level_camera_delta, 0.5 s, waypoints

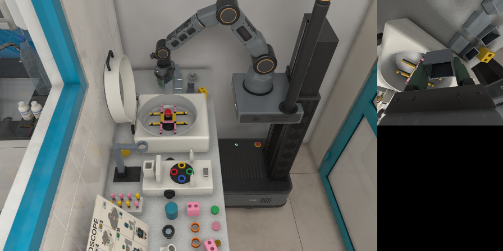R -121 1037 1231, 0 100 1, 65 -1 76, 55. Base. Camera 1228, 0 75 67, 100 0 0

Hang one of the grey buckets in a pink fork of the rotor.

R513517423500587500490 B500500500
